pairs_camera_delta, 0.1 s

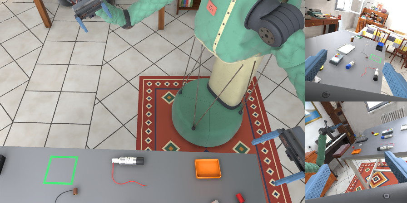R -220 -318 994, 51 76 -40, -84 53 -7, 101. L 302 156 655, -95 30 -9, -30 -81 49, 103. Camera 933, -1 -56 -83

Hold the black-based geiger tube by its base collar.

R: position x=-3 y=+30 z=-17 rotation rx=+2.1 ry=-4.8 rz=+0.8 grip=-7 | L: position x=-23 y=-5 z=+9 rotation rx=+0.1 ry=+3.2 rz=-1.5 grip=-5
